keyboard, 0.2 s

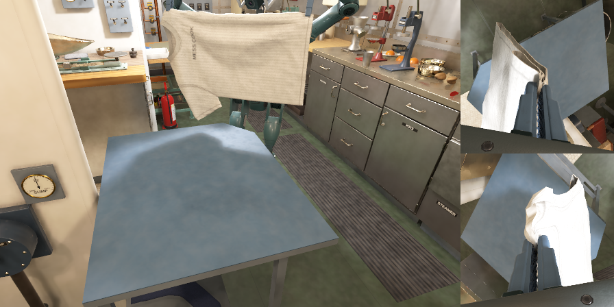R -279 109 1437, -13 92 -36, 31 39 87, 4. L 307 108 1228, -14 92 -37, -32 -40 -86, 4. Base. Camera 1490, 0 52 85, 100 0 0

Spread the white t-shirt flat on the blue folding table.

R> z2 L> x4 B -2 32 -2.6
